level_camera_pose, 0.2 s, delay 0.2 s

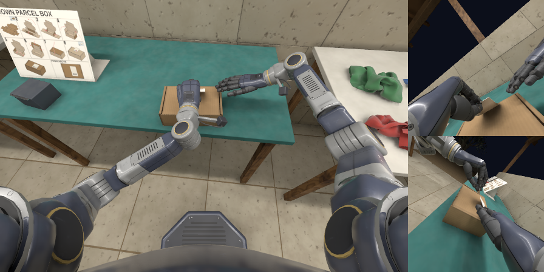R 147 515 502, -26 97 1, -94 -26 21, 30, tips 56 104 74, 27 144 97, 4 153 102, -18 144 97, -40 123 85. L -31 441 474, 3 67 74, 4 74 -67, 0, tips 16 -40 124, 21 -50 125, 4 -52 123, -12 -47 120, -28 -49 109. Base. Head 0 58. Camera 1367, 0 85 53, 100 0 0
R537629375474597501406474521030t500500500i500500500m500500500r500500500l500500500 L492610368503567574504574433000t500500500i500500500m500500500r500500500l500500500 B500500500 E500500

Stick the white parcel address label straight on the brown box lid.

Rt500500501i500499501r500500501 L492602369504563577504577437000t502486495i500504498m500503499r500501500 E499500
